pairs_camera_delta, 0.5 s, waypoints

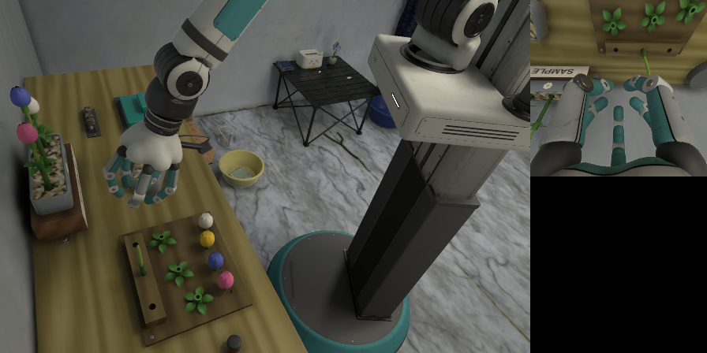R -241 27 673, -45 75 49, -37 34 -87, 37, tips 0 -26 146, 25 -8 146, 16 21 146, -16 21 146, -25 -8 146. Camera 718, 12 -72 -69

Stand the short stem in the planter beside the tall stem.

position x=+7 y=+86 z=-11 rotation rx=-0.2 ry=-4.8 rz=-2.9 grip=-1 thumb thumb_x=+0 thumb_y=+0 thumb_z=+0 index index_x=+0 index_y=+0 index_z=+0 middle middle_x=+0 middle_y=+0 middle_z=+0 ring ring_x=+0 ring_y=+0 ring_z=+0 little little_x=+0 little_y=+0 little_z=+0
